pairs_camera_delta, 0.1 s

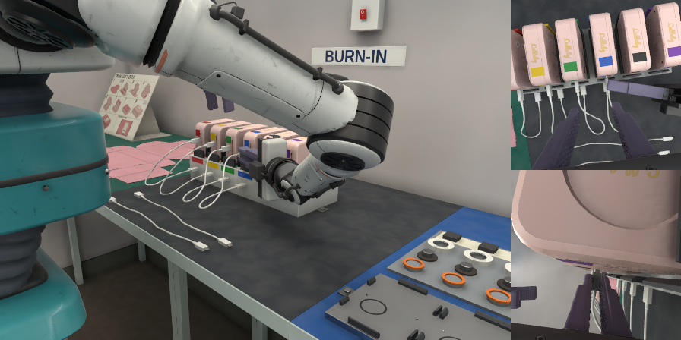R -26 -37 962, -44 -24 87, 1 96 27, 12. L -82 -152 933, 13 91 39, 69 20 -70, 50. Base. Camera 349, 0 -96 -28

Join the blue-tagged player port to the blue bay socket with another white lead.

R: position x=+10 y=-2 z=+8 rotation rx=-0.2 ry=+0.7 rz=+0.1 grip=-12 | L: position x=+1 y=+0 z=+1 rotation rx=-0.1 ry=+0.0 rz=+0.0
